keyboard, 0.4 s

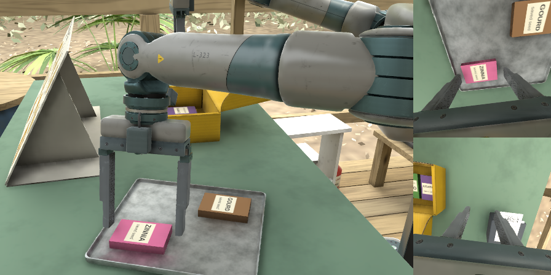R -81 292 1271, 0 100 0, -17 0 99, 60. L -94 395 527, -4 97 -24, 99 0 -16, 106. Base. Camera 434, 1 42 91, 100 -1 0

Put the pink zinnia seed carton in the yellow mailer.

L> f9
